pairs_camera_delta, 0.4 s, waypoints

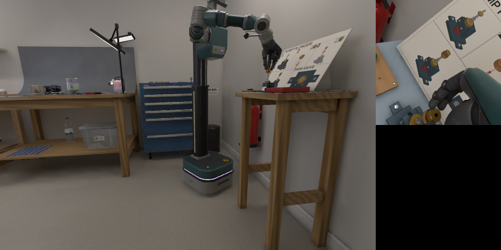R 439 -314 940, 3 98 19, 80 -14 58, 20, tips 15 27 124, 24 58 125, 7 66 126, -10 42 57, -22 41 51. Base. Camera 884, -2 -98 -20

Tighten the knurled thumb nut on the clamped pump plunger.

position x=+0 y=+1 z=-1 rotation rx=-1.4 ry=-51.2 rz=-10.5 grip=+5 thumb thumb_x=+0 thumb_y=+0 thumb_z=+0 index index_x=+0 index_y=+9 index_z=+0 middle middle_x=+0 middle_y=+2 middle_z=-1 ring ring_x=+0 ring_y=-2 ring_z=+5 little little_x=+1 little_y=-1 little_z=+5 | base forward=+0 left=+0 turn_left=+0.0
